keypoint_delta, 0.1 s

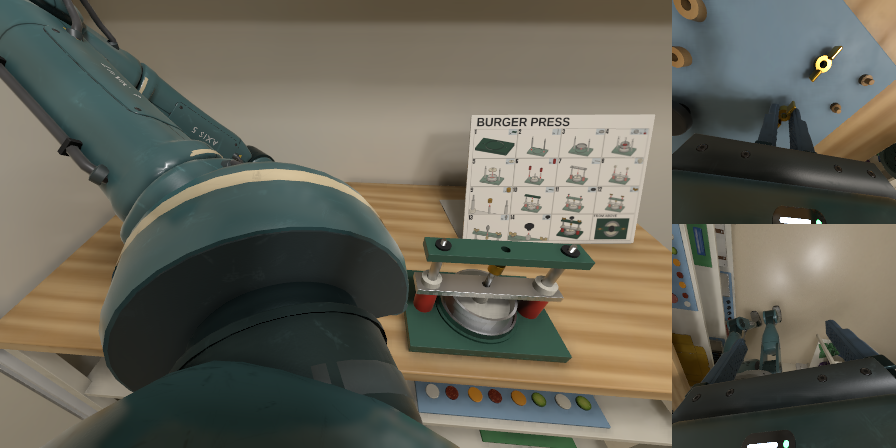R 350 220 -269, 0 100 0, 30 0 -95, 110. L -143 445 445, 0 100 1, 31 1 -95, 16. Base. Head 72 39. Camera 483, 0 64 77, 100 0 0

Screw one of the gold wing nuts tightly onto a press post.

R500500500 L500485499495500515505500485
